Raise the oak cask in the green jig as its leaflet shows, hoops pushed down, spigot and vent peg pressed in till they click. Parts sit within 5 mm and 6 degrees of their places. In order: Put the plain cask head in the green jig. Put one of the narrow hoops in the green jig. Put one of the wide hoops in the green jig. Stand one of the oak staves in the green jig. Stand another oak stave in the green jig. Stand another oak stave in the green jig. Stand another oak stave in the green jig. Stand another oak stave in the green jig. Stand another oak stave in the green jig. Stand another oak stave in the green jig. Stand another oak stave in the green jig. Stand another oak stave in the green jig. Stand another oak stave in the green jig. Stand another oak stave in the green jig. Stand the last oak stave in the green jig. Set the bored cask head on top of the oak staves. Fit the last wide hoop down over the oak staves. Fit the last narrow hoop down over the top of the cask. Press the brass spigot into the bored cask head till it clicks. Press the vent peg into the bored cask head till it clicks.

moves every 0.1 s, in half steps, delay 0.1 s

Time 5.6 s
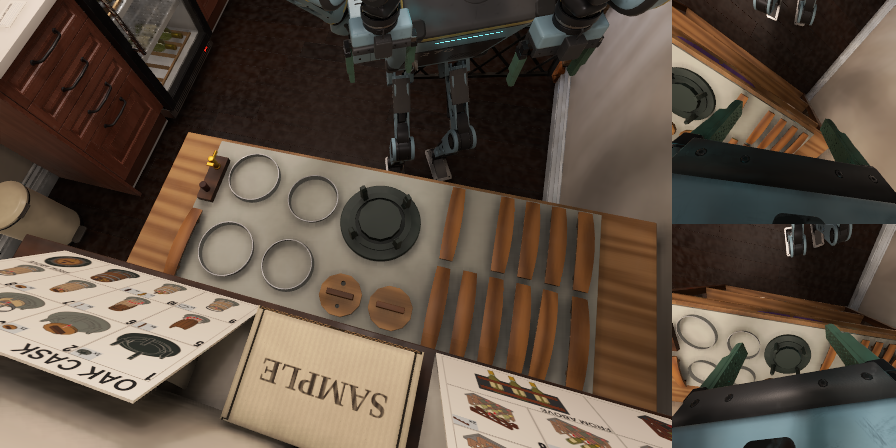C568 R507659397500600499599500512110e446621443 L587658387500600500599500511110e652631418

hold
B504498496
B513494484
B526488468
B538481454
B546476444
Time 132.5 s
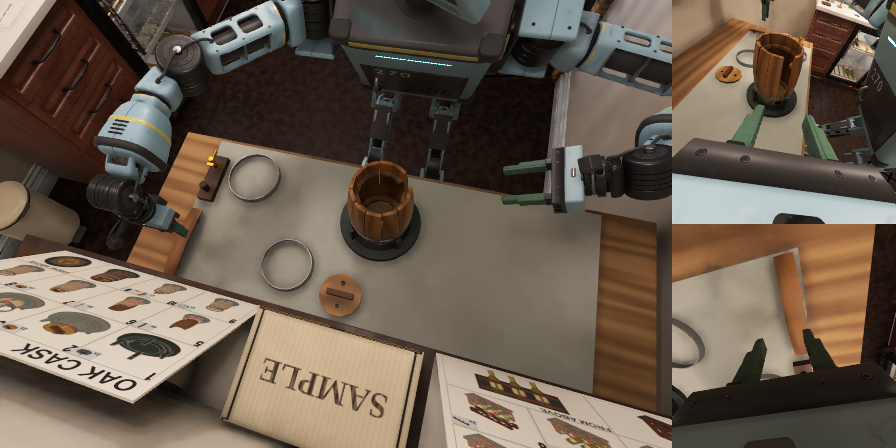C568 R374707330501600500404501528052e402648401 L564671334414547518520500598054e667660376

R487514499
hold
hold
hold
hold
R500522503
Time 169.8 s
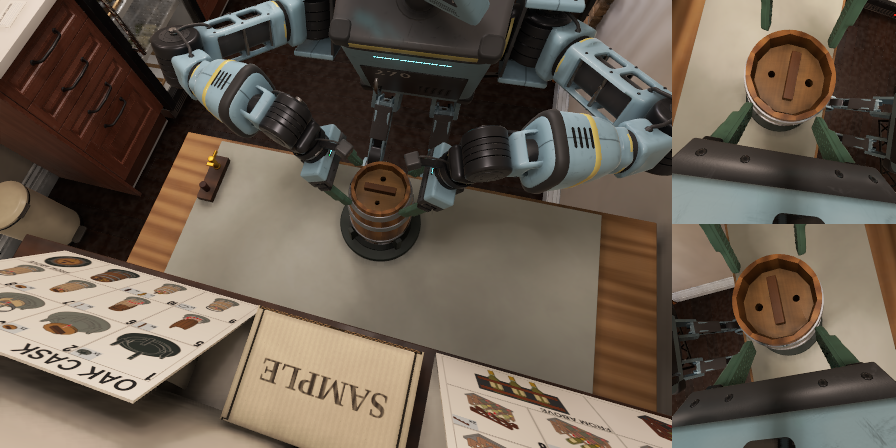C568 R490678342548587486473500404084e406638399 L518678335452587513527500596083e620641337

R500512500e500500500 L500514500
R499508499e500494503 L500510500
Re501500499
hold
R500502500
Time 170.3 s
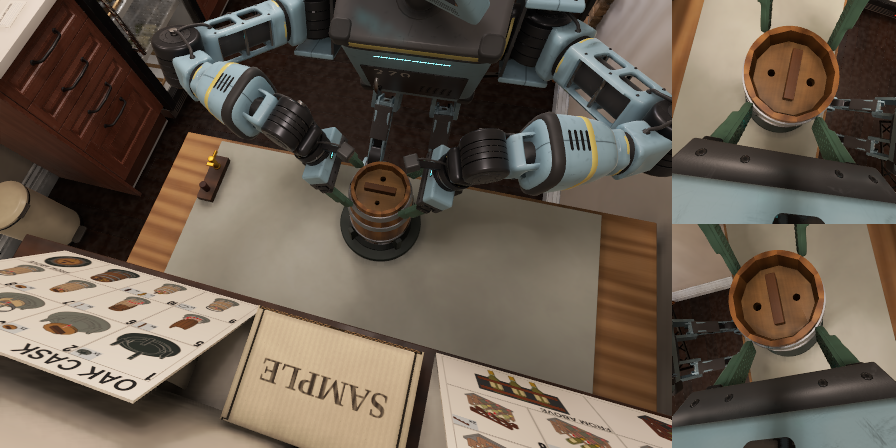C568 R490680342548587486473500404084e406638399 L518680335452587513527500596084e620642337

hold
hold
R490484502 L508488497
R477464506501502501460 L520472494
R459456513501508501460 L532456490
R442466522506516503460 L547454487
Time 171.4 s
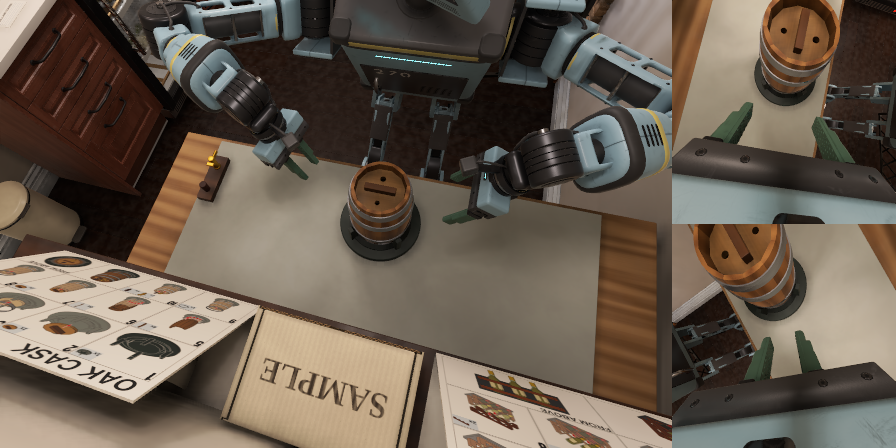C568 R463678353537591482442507419032e395638419 L541673328452586513527500596083e636644344

R396544546516548510500 L538510487
R396544546516546510500e481528577 L518504493
R396542546518546510500e487526571
R399542546516546510500e491528567 Le500494503
R397544545516548510500
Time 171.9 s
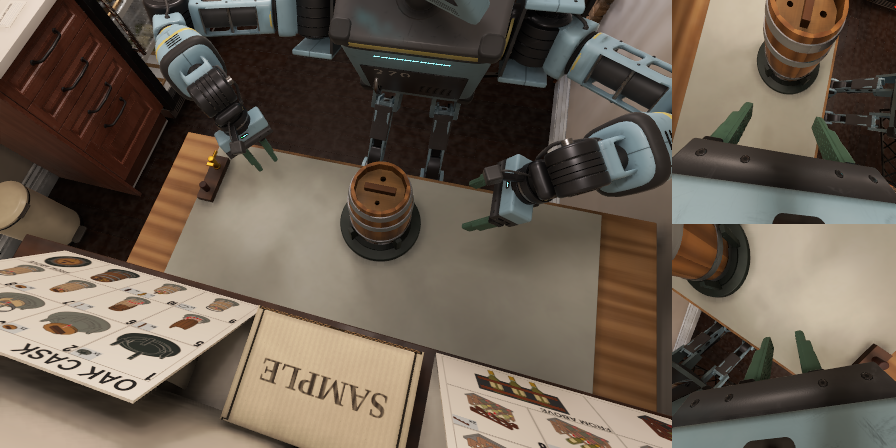C568 R432691366520597483410511458032e388648444 L548675325452587514527500596083e643647348

R397542548516548510500
R397542548517546511500
R399542546516546510500
R399542546516546510500
R404540546516544510500
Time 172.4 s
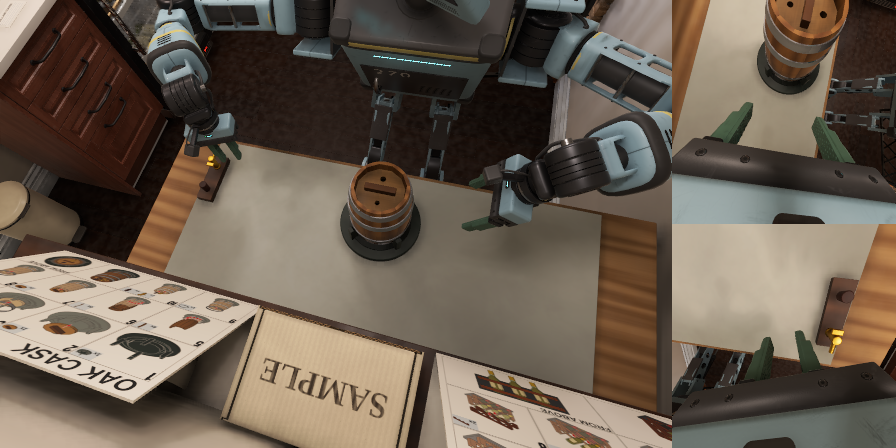C568 R407702378507599491400507499032e388655457 L548675325452587513527500596083e643646348

R416534540514540508500
R437524530510530507500
R458518520507518504500
R479508510503508503500
hold
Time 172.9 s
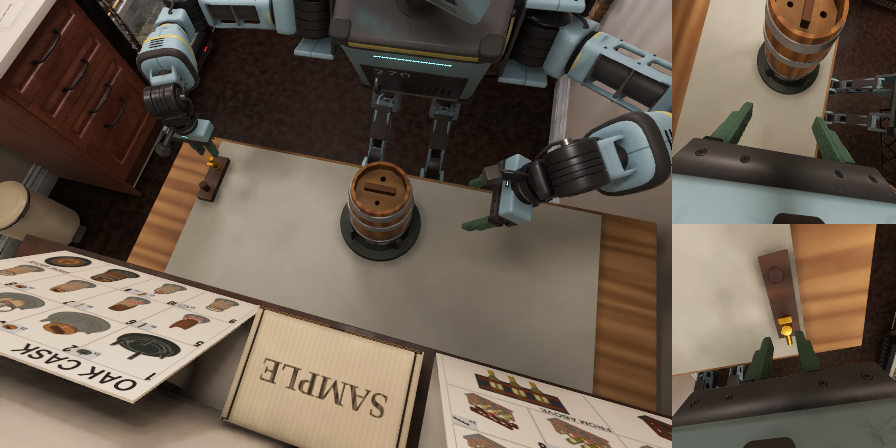C568 R389709387501600500404500527032e389659464 L548675325452587513527500596083e643646348

hold
R501500499
hold
hold
R500522500500502500500
R499542501
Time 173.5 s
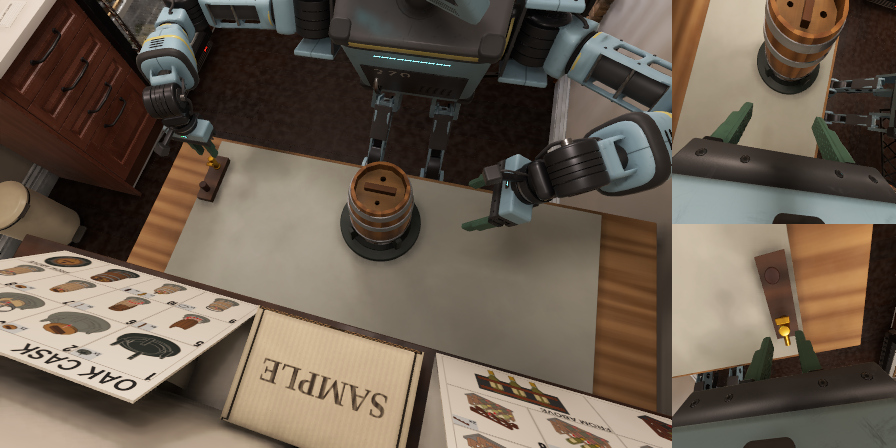C568 R389710387500600500404500527032e389659464 L548675325452587513527500596083e643646348

R497550500
R499548501
R500542500
R500534500
R500520500
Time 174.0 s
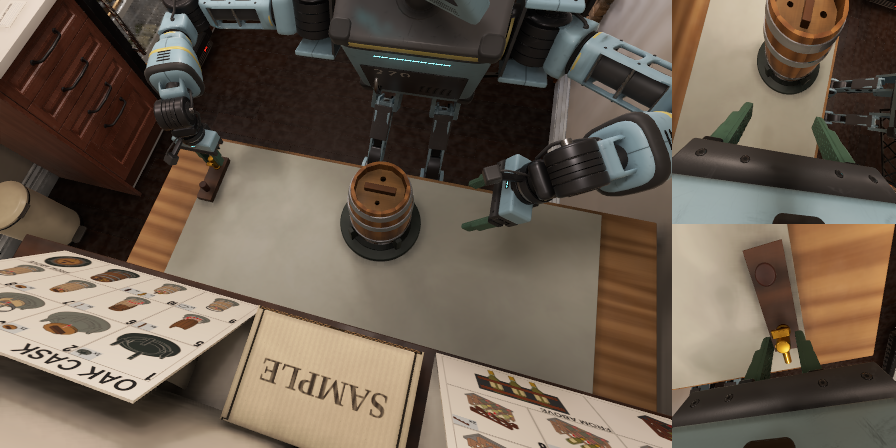C568 R388721387500600500404500528032e389660464 L548675325452587513527500596083e643646348

hold
hold
hold
R500500500500500500468
hold
hold
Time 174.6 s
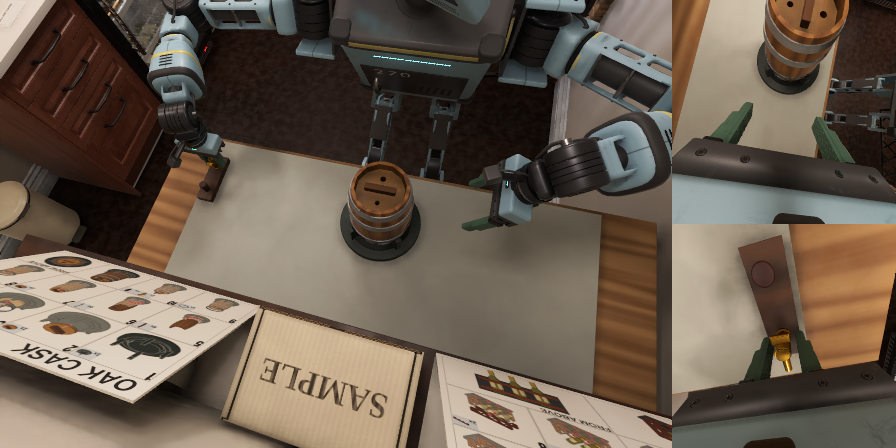C568 R388724387500600500404500528026e389660464 L548675325452587513527500596083e643646348

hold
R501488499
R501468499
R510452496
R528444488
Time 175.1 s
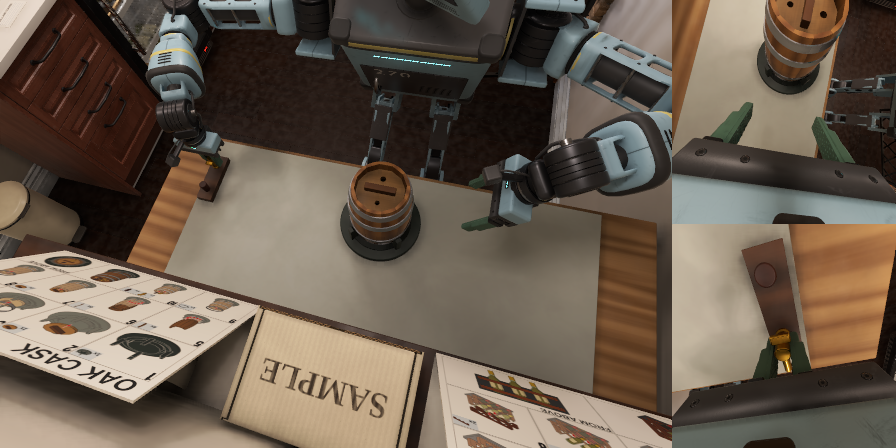C568 R388721387500600500404500528017e389660464 L548675325452587513527500596083e643646348

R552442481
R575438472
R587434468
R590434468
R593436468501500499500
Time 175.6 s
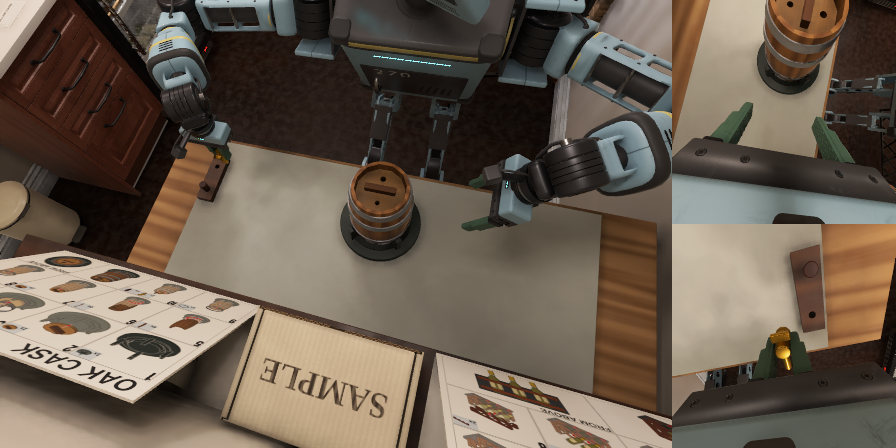C568 R407703381500600500404500528018e387655453 L548675325452587513527500596083e643646348

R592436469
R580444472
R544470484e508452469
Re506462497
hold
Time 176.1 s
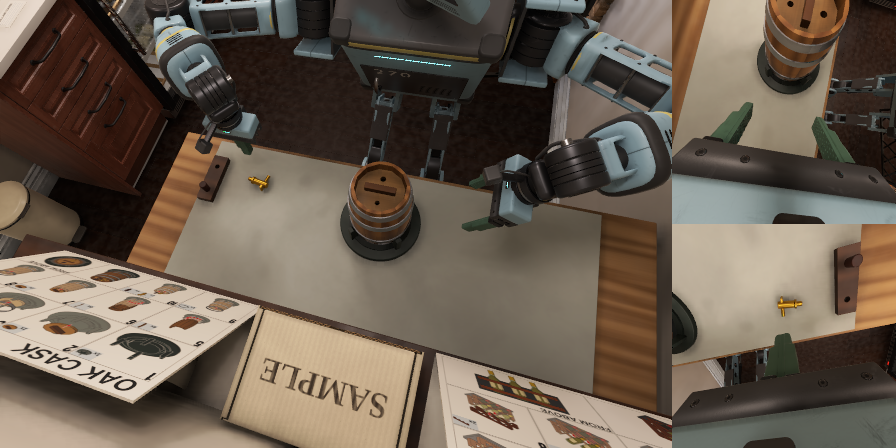C568 R425690374500600500404500528000e388645441 L548675325452587513527500596083e643646348

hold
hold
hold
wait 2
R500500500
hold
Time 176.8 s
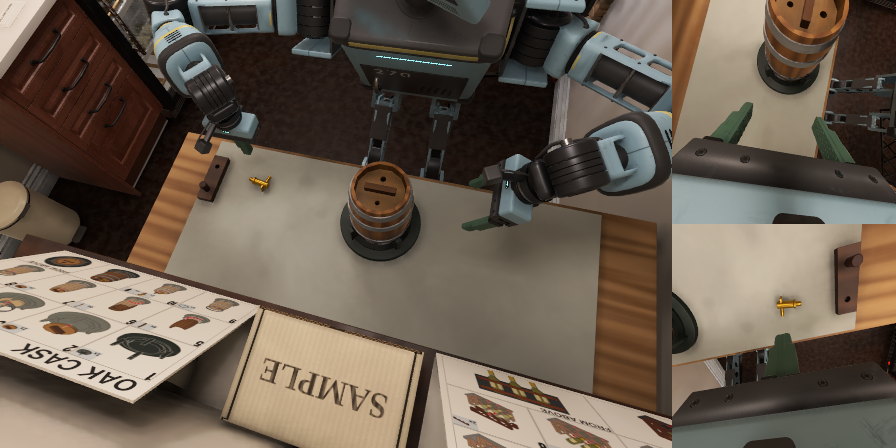C568 R425690374500600500404500528000e388645441 L548675325452587513527500596083e643646348

hold
R500508500500488500540
R497516500500474500500
R496526499501458501500
R494534497501446501500
R494540497503438500500
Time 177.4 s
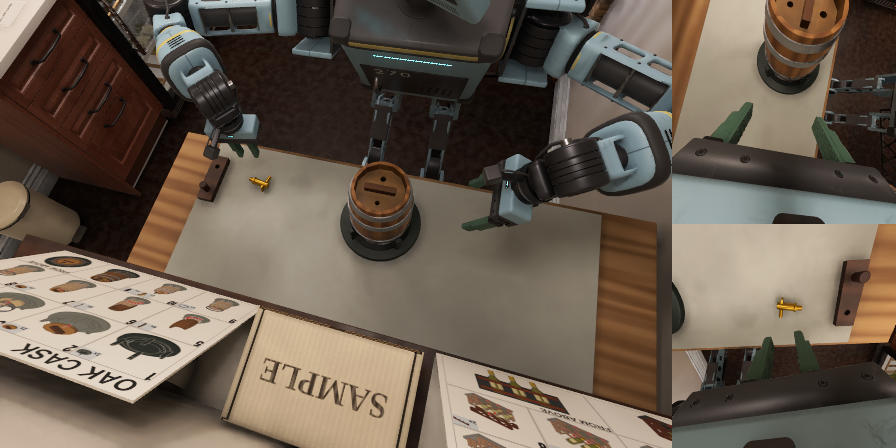C568 R424694374500600501400500505036e388646441 L548675325452587513527500596083e643646348

R493542499503434500500
R494542497501432499500e499508501
R494542497500432500500e500508497
R493540496501432501500e499506499
R494542497501432501500
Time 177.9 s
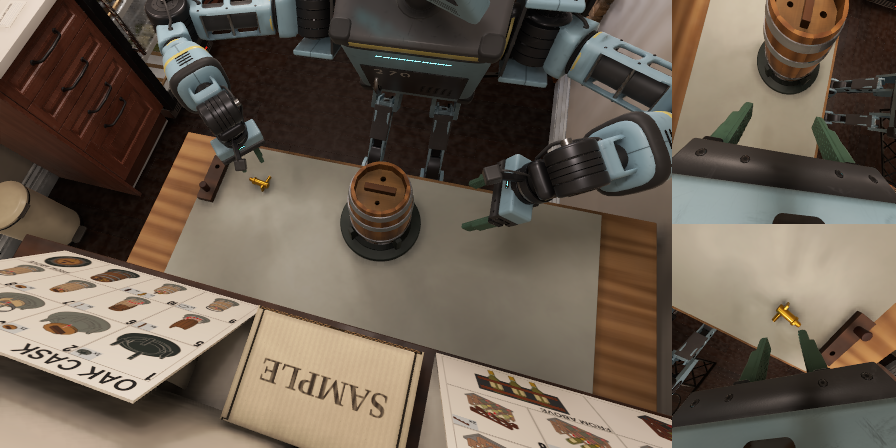C568 R422706373498600502416499445040e388650440 L548675325452587513527500596083e643646348

R494540497500438500500
R494534497501444499500
R496524499503458500500
R499516499500472500500
R499510499500486500500
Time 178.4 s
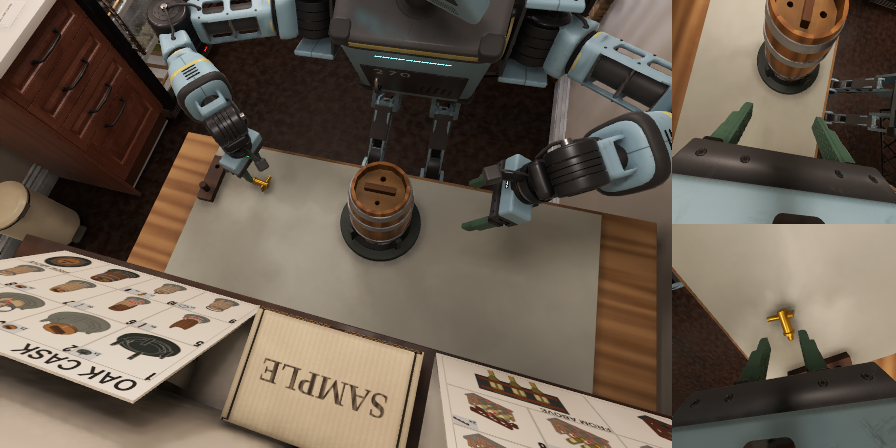C568 R421714372496600502453500412040e388652439 L548675325452587513527500596083e643646348

hold
hold
R500498500500500500500
hold
hold
hold
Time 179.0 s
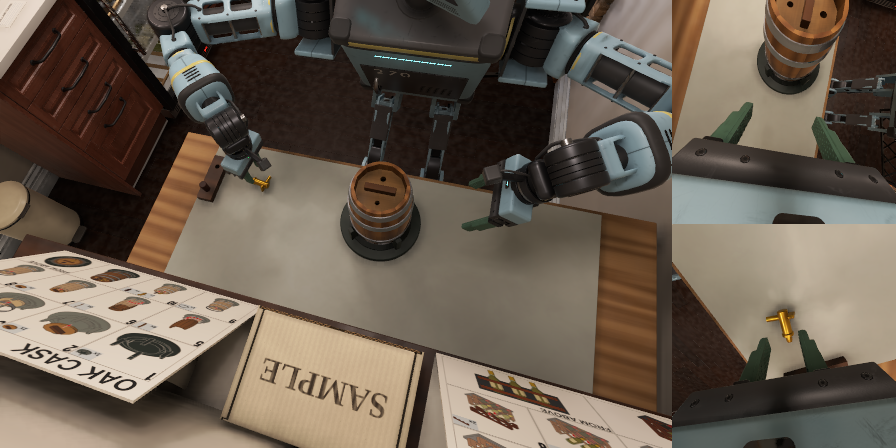C568 R421715372496600502457500410040e388652439 L548675325452587513527500596083e643646348

R496518501
R492536503500498500500
R492542503499498499500
R493538501
R496532499
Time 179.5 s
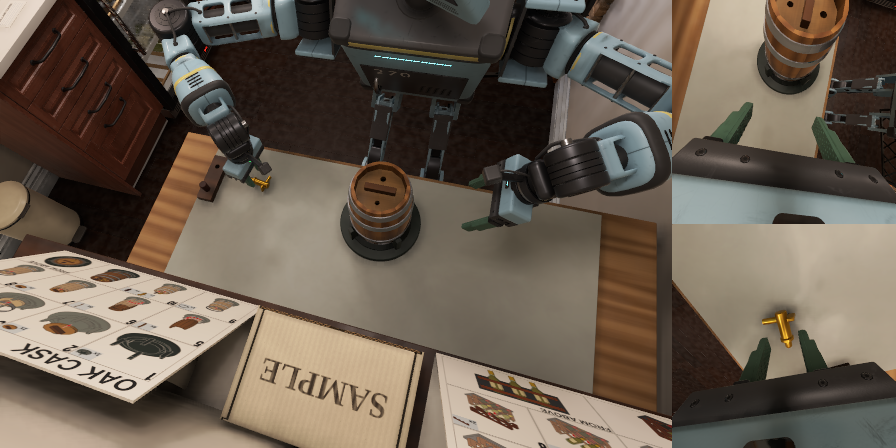C568 R419723373497600502457500410040e388655440 L548675325452587513527500596083e643646348

R499530499
R500528500
R499522501
R499512501
R500504500
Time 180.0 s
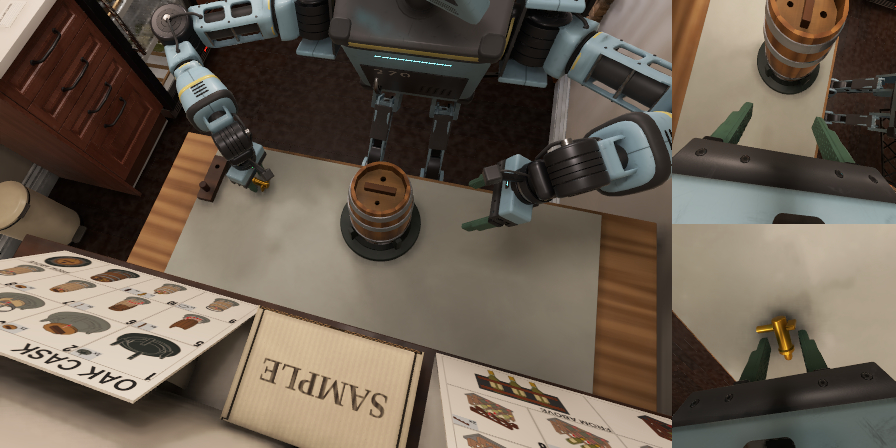C568 R419730373497600502457500410040e388657439 L548675325452587513527500596083e643646348

Re500490497
hold
hold
R501500501500500500460
hold
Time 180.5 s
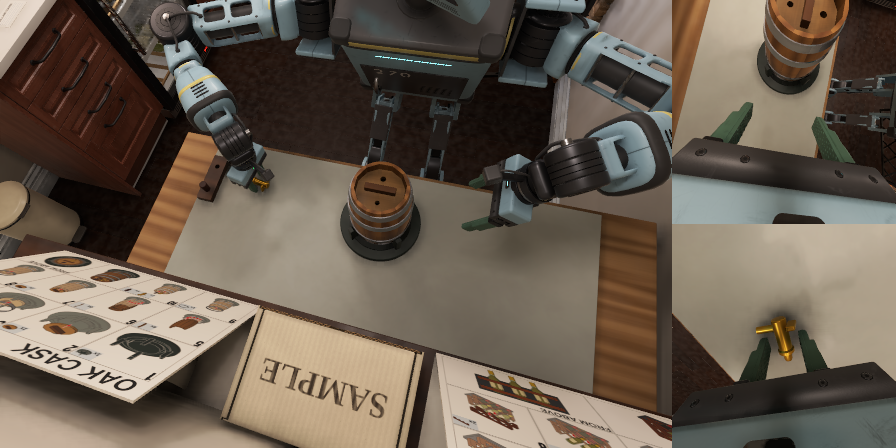C568 R419730373497600501457500410039e388656439 L548675325452587513527500596083e643646348

hold
hold
R500496500 L496500501500498500460
R500478500 L480496509504492499460
R500454500 L458490520510484496460
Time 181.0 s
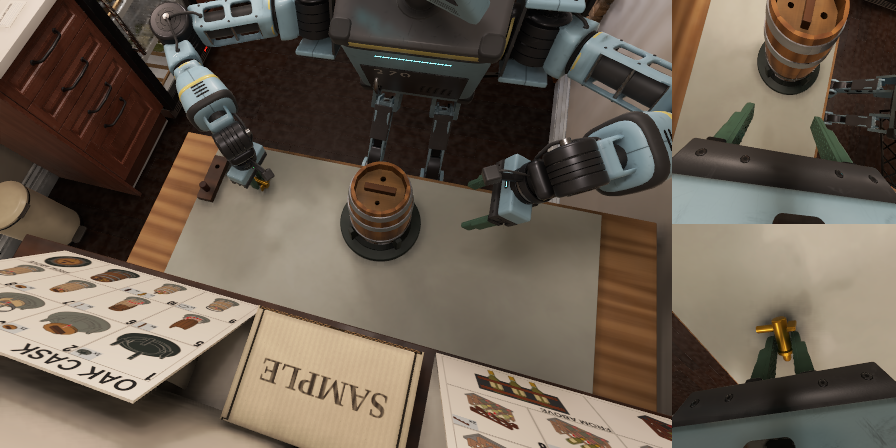C568 R419729373497600501457500410021e388656439 L547675326452587513526500597072e642646348

R506426497499498496500 L431482530515472493467
R518406493496498487500 L410478540520464494500
R545398488488498472500 L396476546523458491500e419450468
R573402482483498455500 L392476548524456490500e408446471
R589410478477498444500 L392474548525456491500e404448478
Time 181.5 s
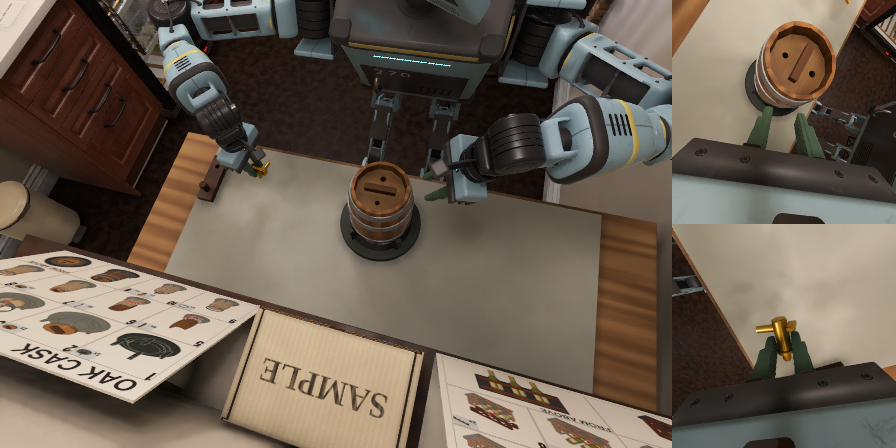C568 R426706371512599495459500409021e387652443 L525670335454588514495482598032e627638341

R599412474473498437500 L392474548524454493500e401450487
R604410474471496432500 L392474548524454493500e395448495
R600410475472496434500 L393474549525456491500
R593412476474498435500 L392474551525456491500
R582422479478498442500 L393476549523456491500
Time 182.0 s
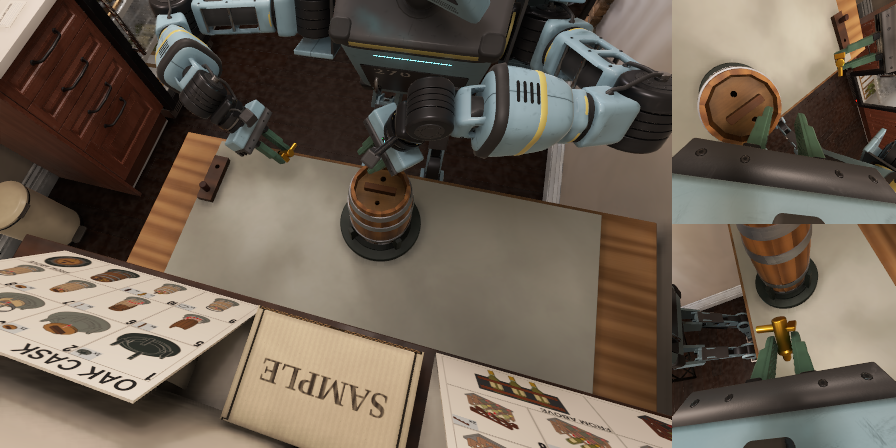C568 R455680364568568473463501407021e387653449 L492662350456588516451461578032e593622339

R563440484481498456500 L399476546523458491500
R542458488487498470500 L407478540521460493500
R521480493494500483500 L431484530516470496500
L454488522511480497500e456484522
L477494509
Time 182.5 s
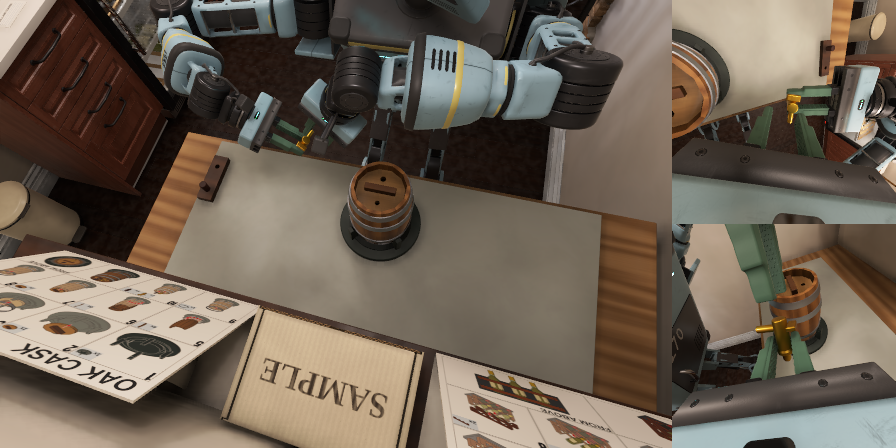C568 R465670361582547468464500407021e387653448 L471658360457589517428455553032e573616344

R500500500
hold
hold
hold
hold
L496512504503496500500
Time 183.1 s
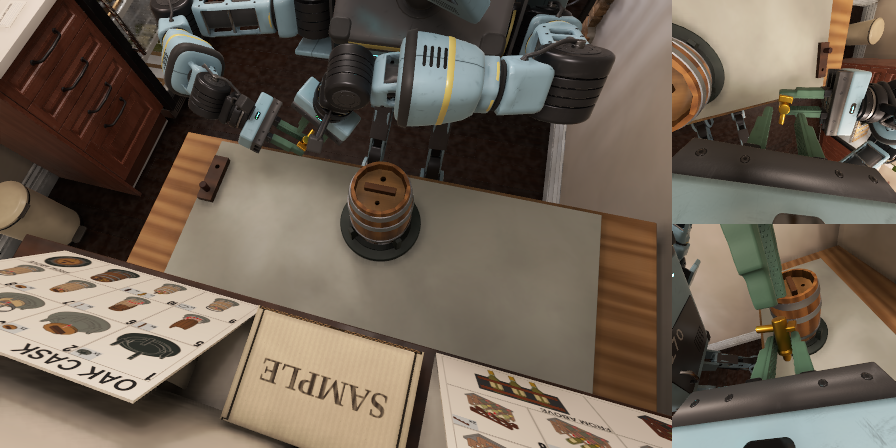C568 R465670361582547468464500407021e387654448 L470657360456588517427454551032e570615346

L490524507506494500500
L489530509
L489528506503498500500
L489524506
L490520504
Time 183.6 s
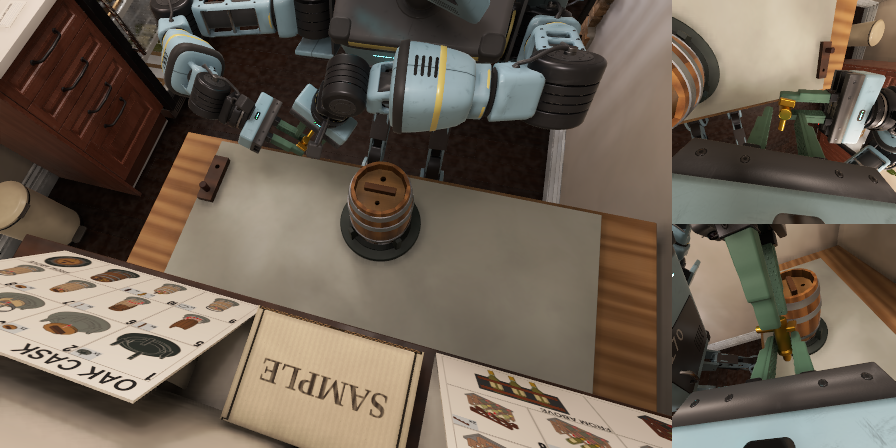C568 R465670361582547468464500407021e387654448 L467663362456588519425453547032e568617345

L494510503
L499504501500500500468
L500500500
hold
hold
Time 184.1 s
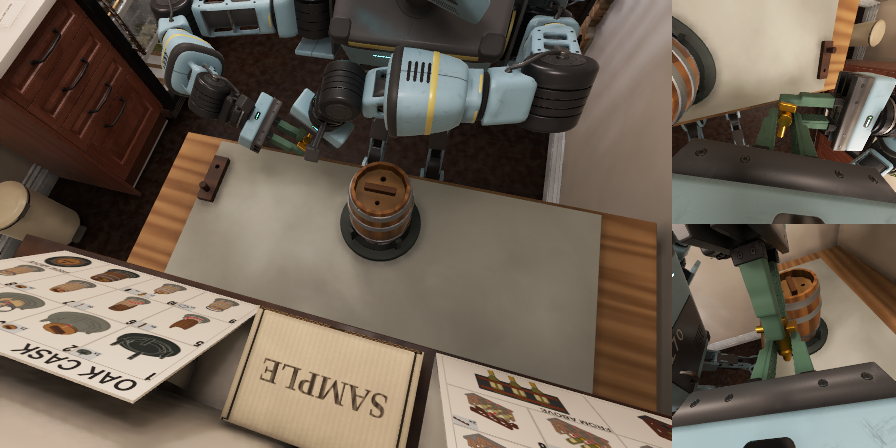C568 R465670361582547468464500407021e387654448 L466665362456588519425453547017e567618345

R500500500500500500522
hold
hold
hold
R497498503 L501496499
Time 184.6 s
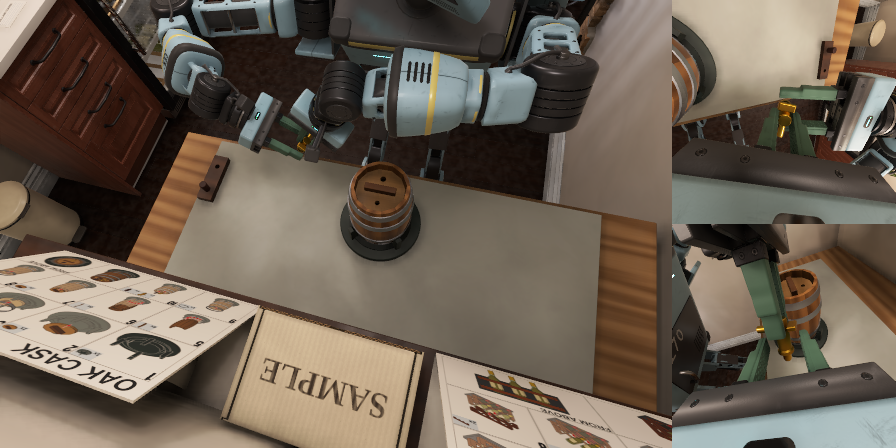C568 R465670361582547468464500407043e387654448 L466666362456588519425453547016e567618345

R483490509 L510480496
R468482510 L524464490499498499500
R460478500501496507500 L551462480496494487500
R466480486503492511500 L580472467493488476500
R498498459506492517500e504472439 L604492457491482466500
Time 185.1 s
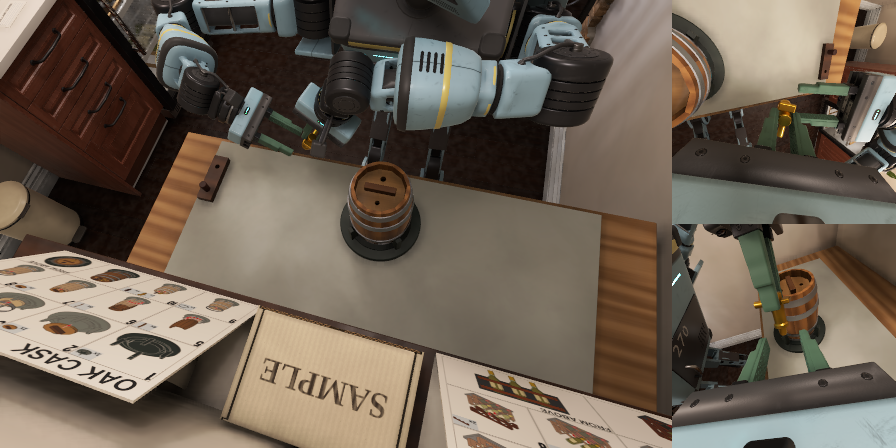C568 R459667363582549469465500406043e387654450 L472660360459590516423456546016e571615346

R531518440506490520500e509464411 L614508452488478458500e542480505
R538524444506492517500 L611514455490478456500e532502495
R525518463503496511500 L600516461491480460500e527510490
R513506481500498506500 L575516472493484470500
L547524484494490480500
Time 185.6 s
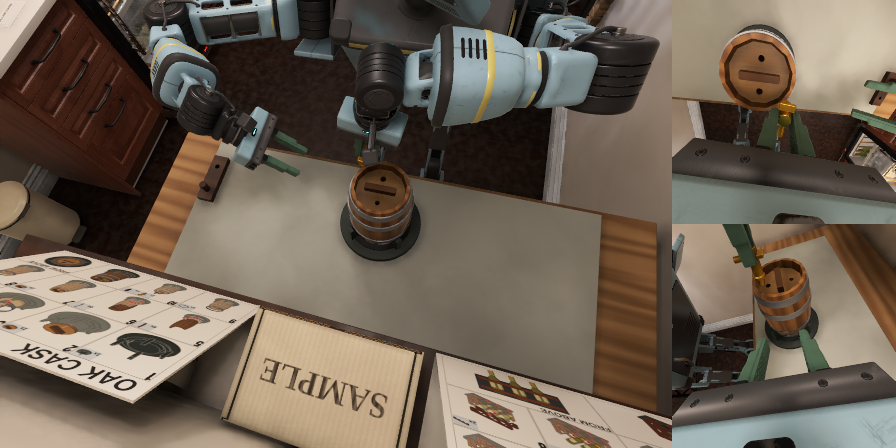C568 R463669351576561477472500404043e389647432 L500661348490599503406490532016e582611346

L524530490497496489500
L510530496
L503520500
hold
hold
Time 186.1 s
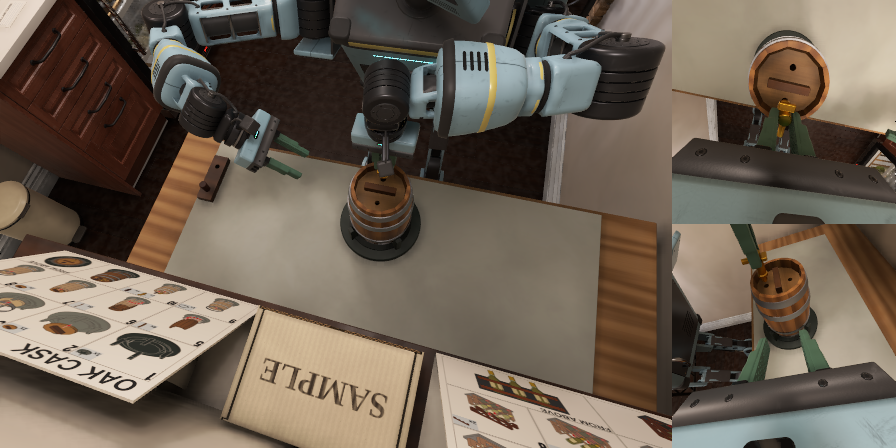C568 R464670350576561478472500404043e390646431 L507667346500600501404499528016e584612345

hold
hold
L499510501497500500500
L499518504494502500500
L500514503
hold
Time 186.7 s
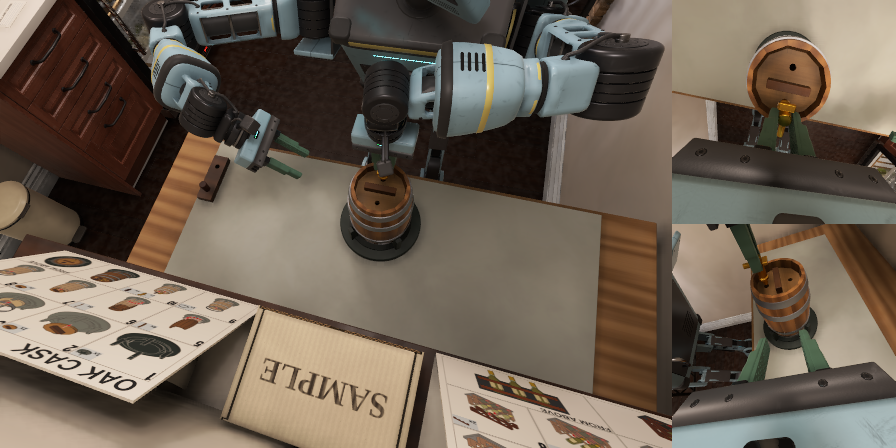C568 R464670350576561478472500404043e390646431 L507669346500600498404500529016e584613344

hold
hold
L500500500
L500504500
L500506500
L500508500
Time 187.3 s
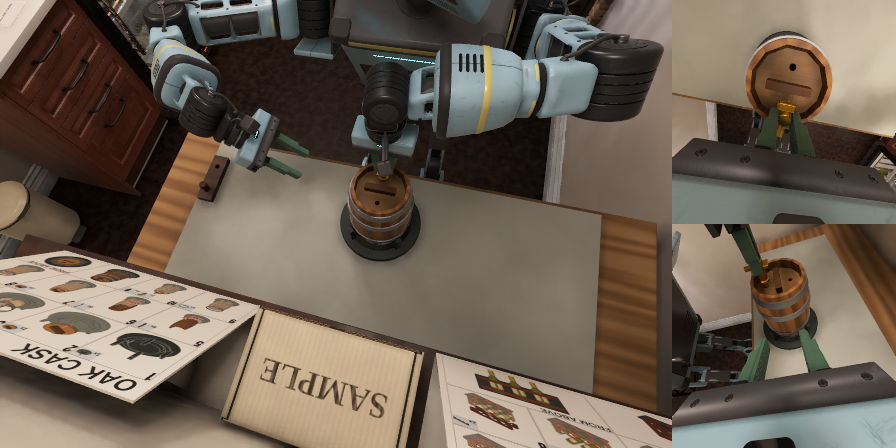C568 R464670350576561478472500404043e390646431 L507671346500600498404500529016e584613344

L500508500
L500506500
L500506500
L500506500
L500506500
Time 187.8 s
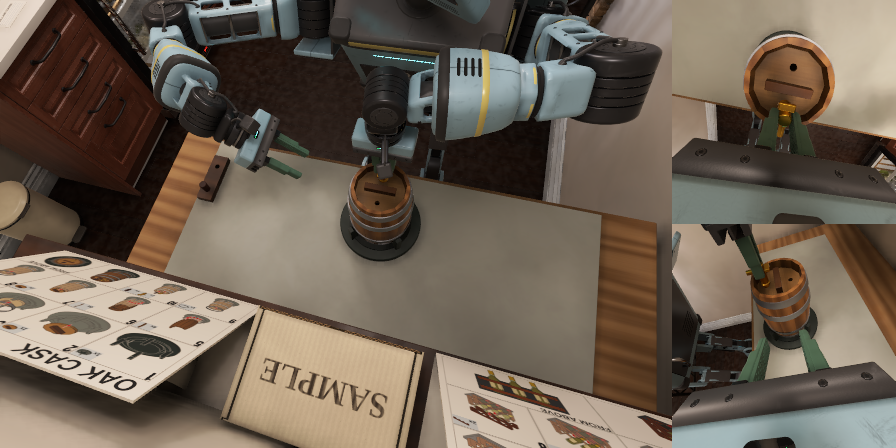C568 R464670350576561478472500404043e390646431 L507673346500600498404500529016e584614344

L499506499
L499508499
L500508500
L500508500
hold
